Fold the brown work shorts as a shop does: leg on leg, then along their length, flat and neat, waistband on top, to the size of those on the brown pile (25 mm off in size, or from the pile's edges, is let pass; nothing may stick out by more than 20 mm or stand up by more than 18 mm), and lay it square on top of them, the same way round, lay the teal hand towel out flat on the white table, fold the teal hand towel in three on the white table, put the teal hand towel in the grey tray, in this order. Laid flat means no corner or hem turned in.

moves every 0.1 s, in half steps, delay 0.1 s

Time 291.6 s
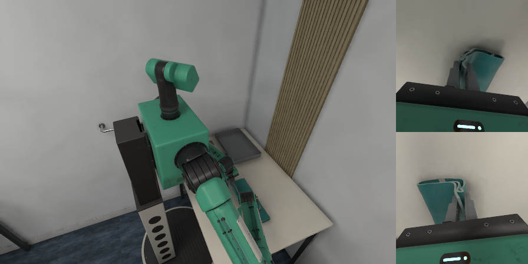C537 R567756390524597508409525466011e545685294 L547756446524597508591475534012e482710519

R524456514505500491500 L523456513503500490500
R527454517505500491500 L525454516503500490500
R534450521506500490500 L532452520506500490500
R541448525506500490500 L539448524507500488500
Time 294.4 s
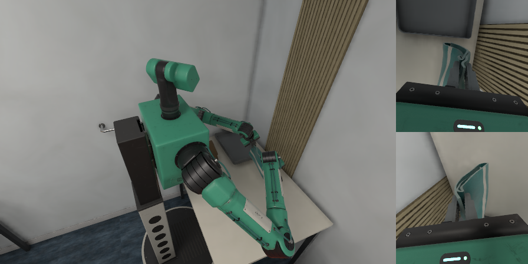C537 R608719437543585530416550478011e569692331 L588719494542586530584451523011e497684540

hold
hold
hold
hold
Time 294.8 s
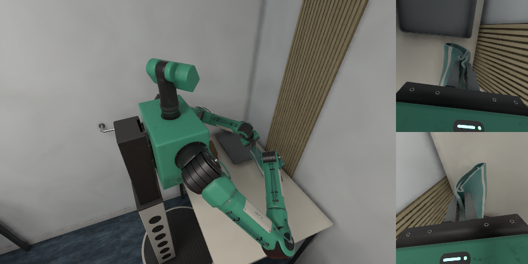C537 R608719437543585530416550478011e569692331 L588719494542586530584451523011e497684540

hold
hold
hold
hold
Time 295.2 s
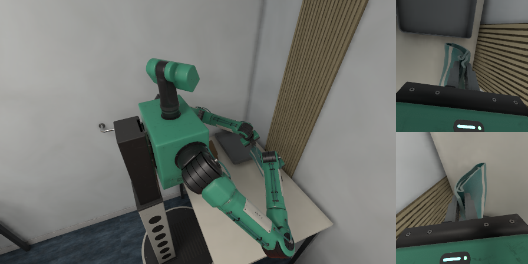C537 R608719437543585530416550478011e569692331 L588719494542586530584451523011e497684540

hold
hold
hold
hold
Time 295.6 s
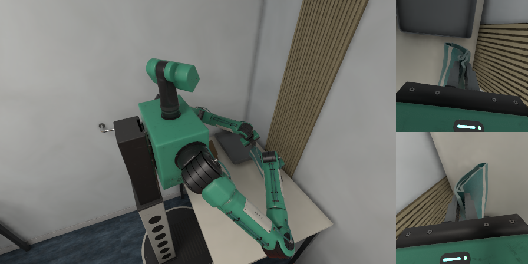C537 R608719437543585530416550478011e569692331 L588719494542586530584451523011e497684540

hold
hold
hold
hold
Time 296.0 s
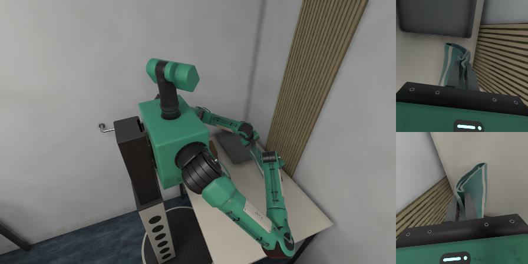C537 R608719437543585530416550478011e569692331 L588719494542586530584451523011e497684540

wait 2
Le492526482
Le480558459
L497500501e475572442
Le476570436
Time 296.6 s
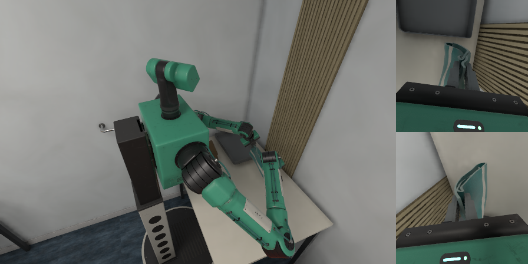C537 R608719437543585530416550478011e569692331 L588719494542586529584451523011e495690536

L496500503e477566430
L497500501e478562424
L497500501e481558419
L497500501e484552413
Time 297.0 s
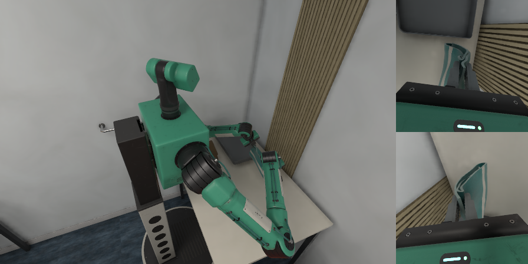C537 R608719437543585530416550478011e569692331 L588719494542586529584451523011e489705521

Le486546410
L497500501e489536414
Le495518447
hold
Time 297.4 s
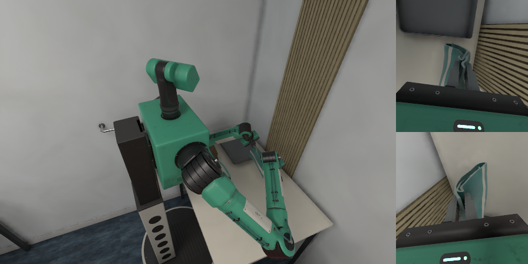C537 R608719437543585530416550478011e569692331 L588719494542586529584451523011e486715502

hold
L497498501
hold
hold
R499496513501500503500 L498498512502500501500
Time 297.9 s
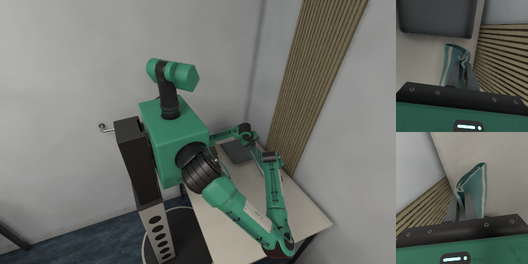C537 R608719437543585530416550478011e569692331 L588719494542586530584450523011e486716500

R501496528 L498498529
R503498540501498503500 L498496540501500503500
R503498548 L499496547501500503500
R503496552503500504500 L498496552503500504500
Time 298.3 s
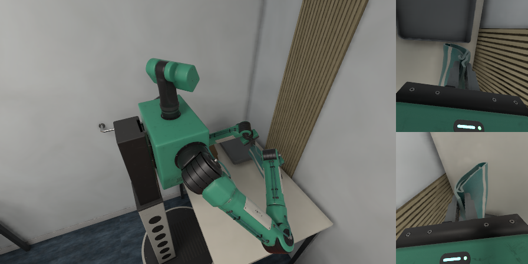C537 R609719443541586530415548477011e570693337 L588719499541586530584451522011e486715502

R502496558503500504500 L497498558503500504500
R503494564503500504500 L497496563503498504500
R502496570503500504500 L499496568503498504500
R503496573504498505500 L497496574503500506500
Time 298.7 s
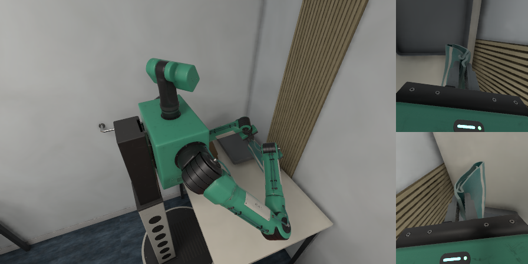C537 R610718455538587532414546478011e572694349 L589718511538587532586454522011e485712509

R501496576503498506500 L495498575503500506500e501486531
R498496577503498506500 L494496577504498505500
R497498579503498506500 L493496578504498505500
R497496579504500505500 L493496578503498506500
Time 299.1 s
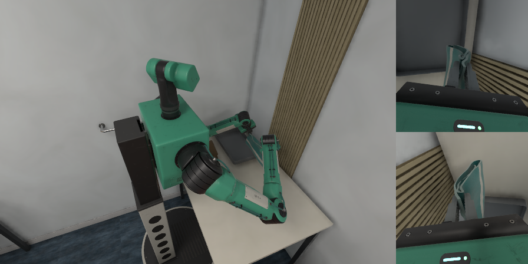C537 R611718472533588534412542478011e573693365 L588718528534588534588457522011e485709516

R495498579504500505500 L492498580503498506500
R492498580503498506500 L489498581503500506500
R488498583502498508500 L486498582502498508500
R487498584501498507500 L487498584501498507500
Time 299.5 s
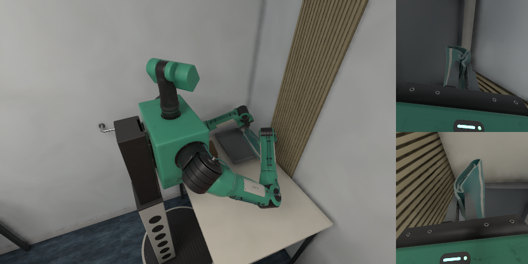C537 R610719490529589536410538478011e573691382 L587719546530588536590461521011e484705525

R487500584501498507500 L484502585501498507500
R487502580502498505500 L485504581502498508500e504480525
R487504573503498506500 L486502575502498508500
R487504559502498508500 L486504561501498507500
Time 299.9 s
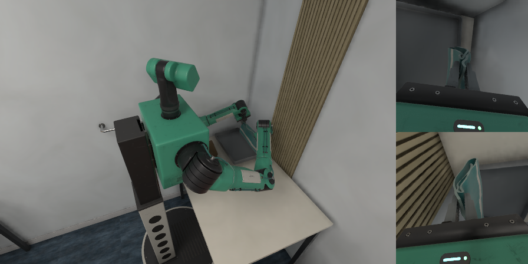C537 R607719509523590536409533476011e570685400 L584719565524590537592467523011e484700532

R489504549501498507500 L488504550502498505500
R493506537502498505500 L490506538502498505500
R495508525 L492508527502498505500
R496512516501500503500 L495512518502498505500
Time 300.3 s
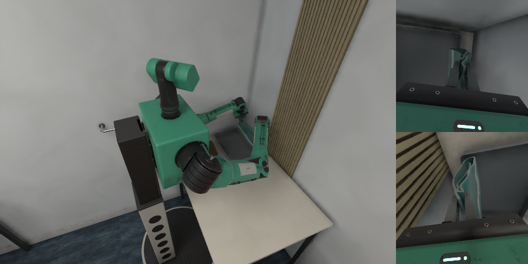C537 R604721522517591537407528475011e566680412 L582721577519591537593471524011e484697536

R496516511500500504500 L495514513500498504500
R499518506 L495516509
R498518503499498502500 L496518507499498502500
R497516501 L498516503
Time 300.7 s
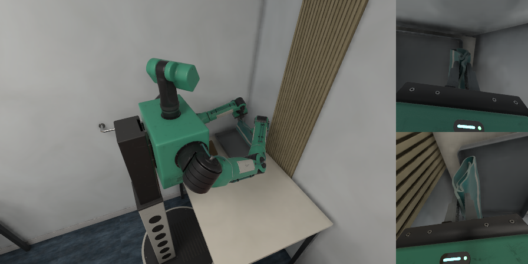C537 R604725525515592537407525475011e564678416 L581725581515592537593474525011e484696537

R498510499 L498510499
R497504496
L499498497502500501500
hold
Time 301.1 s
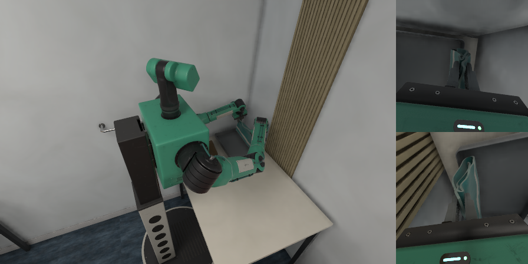C537 R604728526514592537407525474011e563678418 L581728581515592537593475526011e484696536

hold
hold
hold
hold
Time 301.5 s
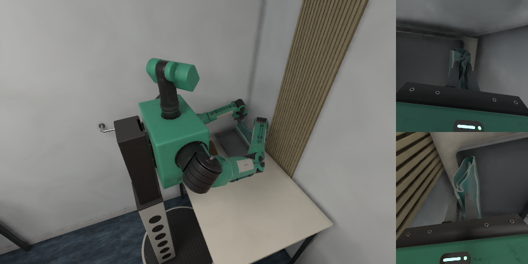C537 R604728526514592537407525474011e563678418 L581728581514592537593475525011e485696536

hold
hold
hold
hold
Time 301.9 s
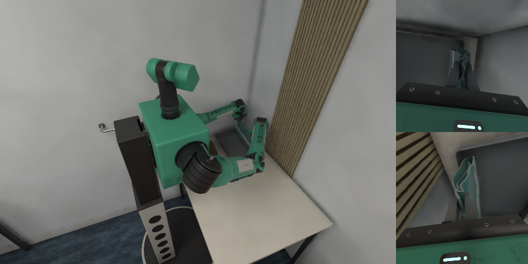C537 R604728526514592537407525474011e563678418 L581728581514592537593475525011e485696536

hold
hold
R501506498499500502500 L500506500
R504514500 L503514504499500502500
R503518502 L503518504
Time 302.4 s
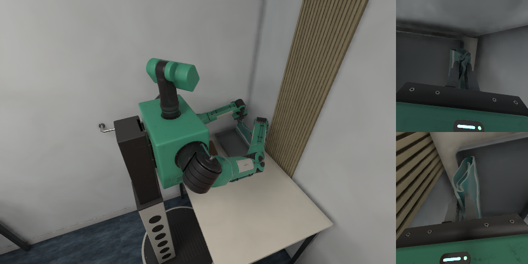C537 R604729526513592537407524474011e562678418 L581729581514592537593475525011e485696536

R503518499 L501518503501498503500
R501514498501500503500 L497516501
R498512499 L497512501
R490508497499498502500 L492510498499498502500
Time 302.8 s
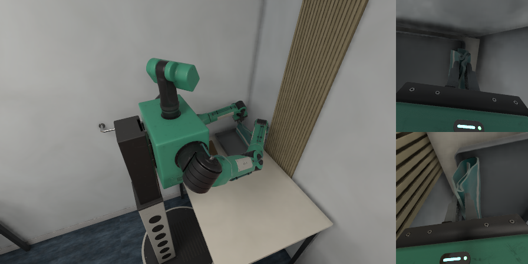C537 R605733527512592536406523474011e561677421 L582733582513592537594477526011e486696536

R480506491498498503500 L485506494498498503500
R469504485498498503500 L475504491499498506500
R461504480500498504500 L468502487499498506500
R458504481499498506500 L465504485499498506500
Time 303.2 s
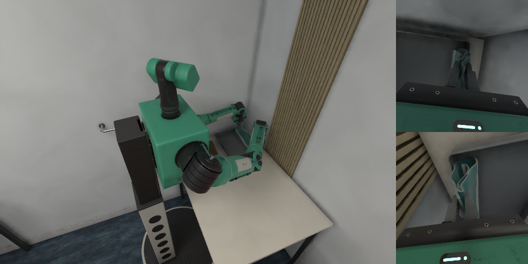C537 R601735526510593536406520472011e560680419 L579736582510593536594479527011e484697536

R461508483497498505500 L467508486499498506500
R465510485497498505500 L468510487499498506500
R468514484499498506500 L467514486497498505500
R469516485499498506500e496510491 L467516486497498505500
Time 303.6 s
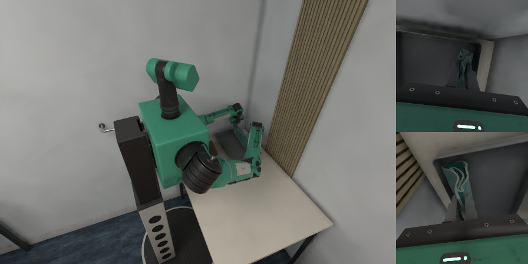C537 R593738523506594534406516471011e559685415 L572738579506594535594483529011e479699536

R468518484498498503500 L468516487500498504500
R468520487498498503500 L470520488500498504500
R468524487 L470524488
R470526488 L472526489e481516489
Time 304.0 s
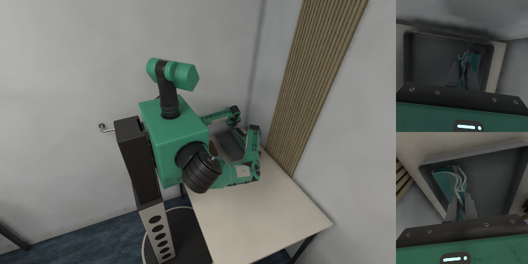C537 R586742520502594533406513469011e557689412 L565742576502594534594487530011e474702535

R473526487 L472528489499500502500
R476528486499500502500 L475526488
R479526488 L476526489
R478526490 L477528492
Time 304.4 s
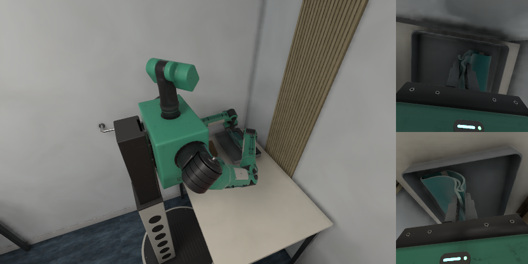C537 R580748518501595533406512469011e555693410 L559748574502594533595488530011e468705533

R480526491 L479526493
R483524490 L482524492
R485524489 L483522493502498501500
R488520493 L487520495
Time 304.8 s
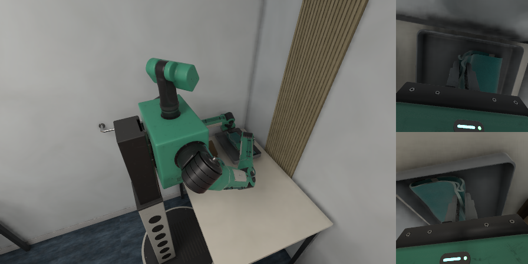C537 R576755517501595532405511469011e552697408 L555755573502594533595488530011e464707532

R488520493 L490520494
R488518493 L490518494
R492516493 L490514494
R494512494 L493512496
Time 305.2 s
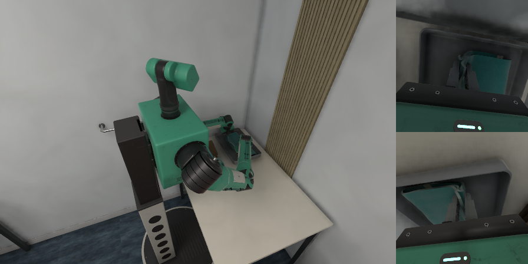C537 R573760516501595532405511469011e550699407 L553760572501594533594488531011e461708531

R494510494 L495512497
R496506495 L495508497
hold
hold
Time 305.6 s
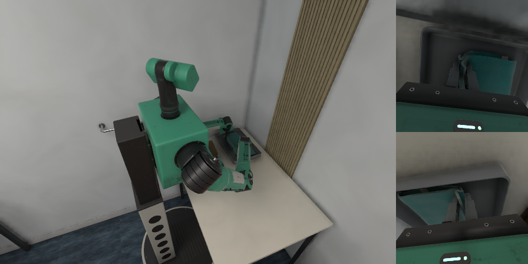C537 R572762515501595533405511469011e549699407 L552762571501594533594488531011e460709530

L498500499
hold
R497500496501498503500 L497502498499500502500
R497502498500498504510 L495504497498500503510
R495502497498498503503 L493502496499498506503
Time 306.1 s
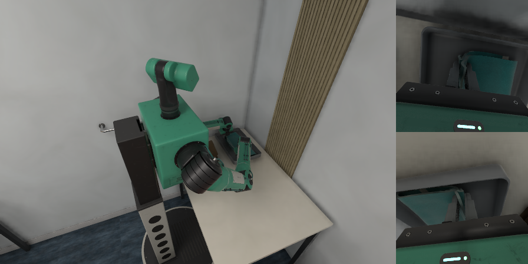C537 R572763515499595533406510469011e549699407 L551762571501594533595488531014e460709530

R493496496499498502509 L495496497
R493494496501500503500 L495494497498498503508
R494494494500500504515 L494494494498500503517
R496494495498498503500 L494494494
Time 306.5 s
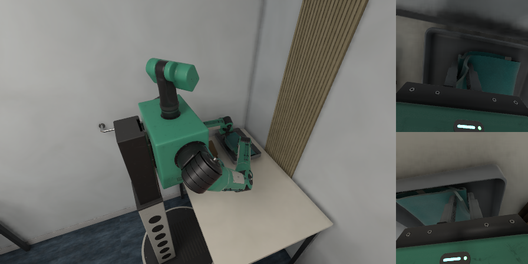C537 R571762515497595532406508468032e549700407 L550763571497595532594492532028e461709530

R495494497498498503509 L495494497499498502509
R493494496 L495494497498498503500
R495494497499500502500 L496492495
R496490495 L496488495501500503500
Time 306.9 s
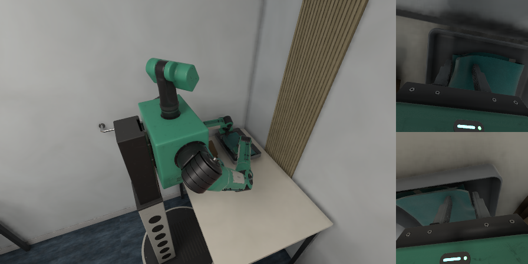C537 R570762514495595531406505467041e549699407 L549762571495595531594494532042e461708530

R497484496502500501504 L497482496502500501504
R498478495 L497478496500500500500
R498474495500500500500 L498474495
R500470496 L500470496
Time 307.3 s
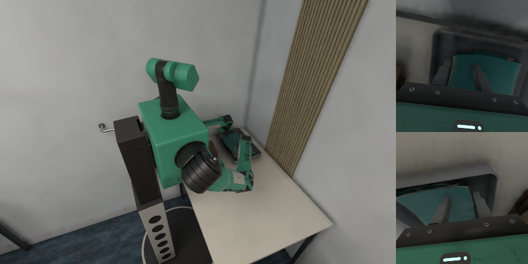C537 R570758514494595531406505467045e550700406 L549758570494595531594495532046e461708531

R502468497500500500503 L501468494500500500503
R503466495498500499500 L504466493499500497500
R504464493497500496500 L506464494e507500499
R505464491498500495500 L506464494497500496500
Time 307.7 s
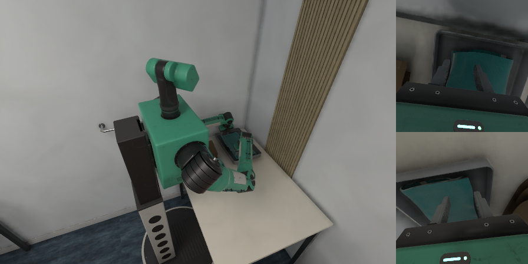C537 R570751513495595530406505467048e552699405 L549752569496595530594494532049e461707532

R507468492 L507464492497502496500
R507470495499502497500 L507468495499502497500
R505474496 L507474495499500497500
R502484497498500499500 L502484497
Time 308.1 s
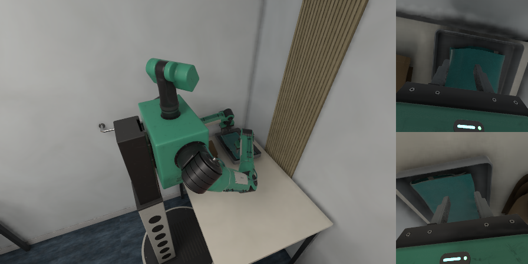C537 R572745512498596529406508468048e554698404 L551745569498596529594492532049e462707533

hold
L499498497
R499498497
hold
hold
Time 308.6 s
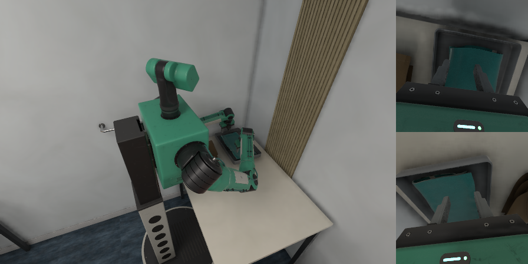C537 R572744512498596529406508468048e555697405 L551744568498596529594492532049e462707533

L499496497
R498496495 L500496496
hold
R500498496
hold
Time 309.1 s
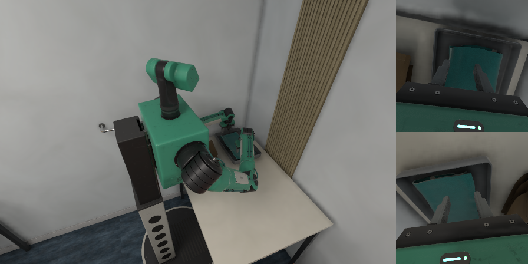C537 R572744512498596529406508468048e555697404 L552744568498596529594492532049e462707533

hold
R502492485499500497505 L500492488499500497505
R504484472498500495510 L501484478498502495510
R505482462499502493500 L503480470499502493500
R508480457498502492506 L504478468499502493506
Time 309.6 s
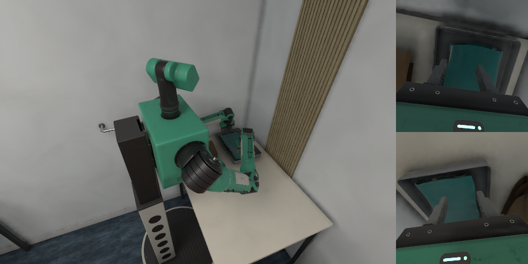C537 R573742509500596528406509468058e556698402 L552742566500596528594490531059e461707533

R509478450498502492500 L505476466498502492500
R509476450499502490507e521502459 L506476464497502489506
R510476449499502490500 L505476462499502490500
R510474449496500491505 L506474460499500490506
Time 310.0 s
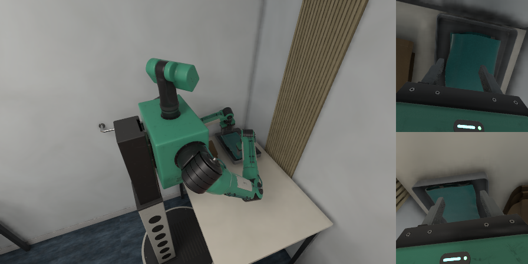C537 R575738499507596527406515469071e559700393 L553738559507596527594484530071e460709531

R509478450498502492500 L505476462498500492500
R509480455498502492503 L503478465498502492503
R506482460497500494500 L503482470498502492500
R506484469498500495500 L502484476498502495500e505508487
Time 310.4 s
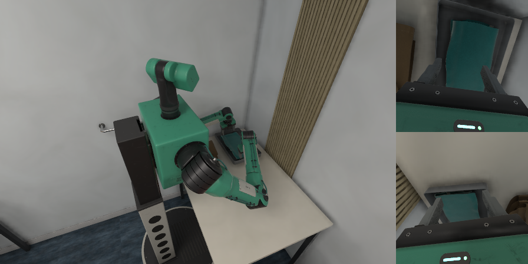C537 R577733489514596525407521470079e563700384 L554733551514596525593478530080e459710528

R504490481 L501490487e506504490
hold
R499498497 L501498498
hold
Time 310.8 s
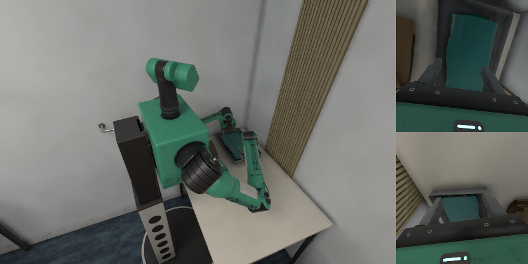C537 R578731485516596525408523470079e564700380 L555731548517596524593476529080e458711526

R500498496498500499503 L500496496500500500503
R502494480499502497500 L501492482499500497503
R505488462501502494500 L504488468499500493503
R509484448500500491500 L507484456500500491500
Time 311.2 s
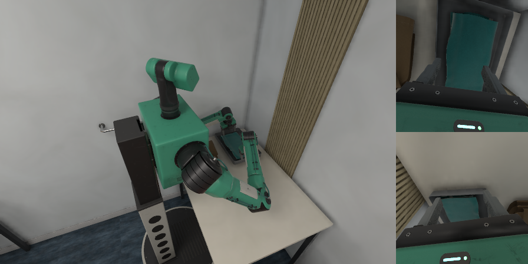C537 R579731483517596524408524470082e564700379 L555731547518596524592476529083e459712526

R510482441500500491505 L507482447500502491504
R511482435500502491500 L507482442500502491500
R510482428499502490504 L507482438499500490504
R509482423498500487500 L509480431500502488500
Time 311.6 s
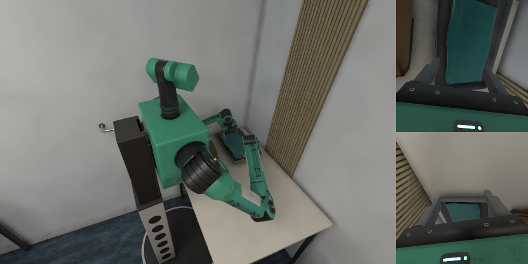C537 R581727471524594524409530471087e566700368 L557727536524594524591469528088e458714522

R511480419498500487504 L509480427501502487504e504518463
R509482418498502487500 L505482425499502486500
R507484417499502486504 L505482425499502486504
R505484418499502486500 L504484424499502486500
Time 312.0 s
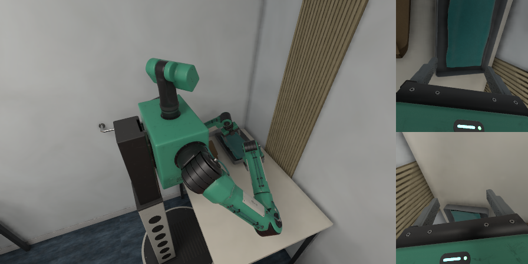C537 R583723454533592523412538472095e567699352 L559723521534591523588461528096e458718515

R504486420499502486503 L502488423501502487500
R503490421500502488500 L501490425500500488500
R499492424500500488500 L500492427499500490504e498514458
R498492426499500490500 L499492428499500490500e497514457
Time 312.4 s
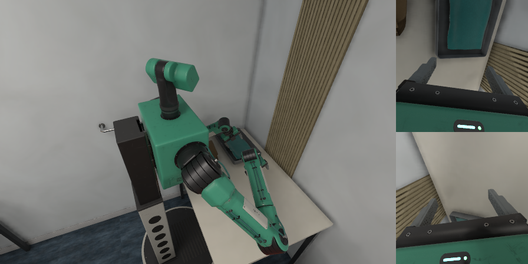C537 R585721436543588522416548473102e566696334 L559721504543587522583452527100e457721507

R496492429499500490504 L497492432500500488500e496512461
R496494434499500490500 L493494434500500491500
R493494439500500491500 L493496439500502491504
R493494443500500491500 L493496443500502491500
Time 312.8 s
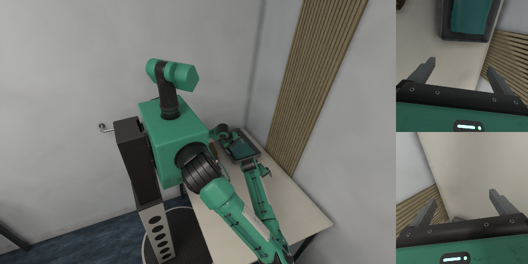C537 R584719420549584522420554472106e562691317 L559719489550584522580446527104e456723498

R491496447498502492500 L493496448500500491500
R491496454499502493500 L492496452499500493500
R492498461499500493503 L491498458498500495500
R493498468499500493500 L492500466498500495500
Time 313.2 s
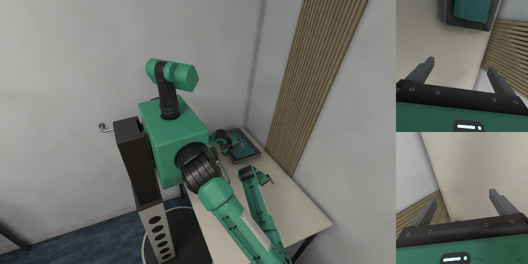C537 R583719408555581521424559473106e558685305 L558718477555581522576441527108e454725493

R491498475 L494498474498500495500
R493498487 L494498485
hold
hold
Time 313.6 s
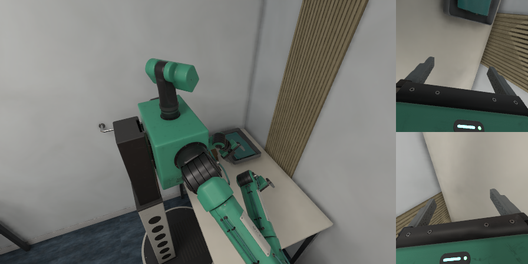C537 R582718403557579521426561473109e555681299 L557718471558579521574439527108e453725490

L499500502
hold
hold
hold
